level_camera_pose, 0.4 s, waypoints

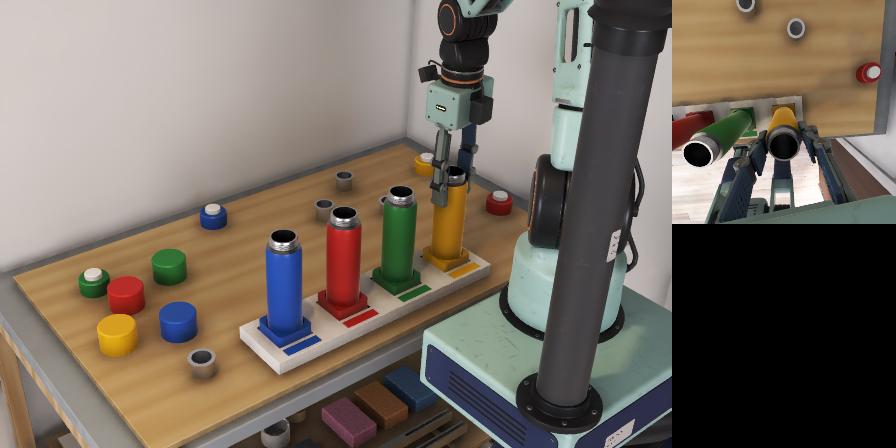R 196 689 1261, 0 100 0, 67 0 74, 51. Base. Camera 864, 1 52 86, 100 -1 0
R549672565500600500567500574051 B500500500

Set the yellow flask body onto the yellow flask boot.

R549673565500600500567500574043
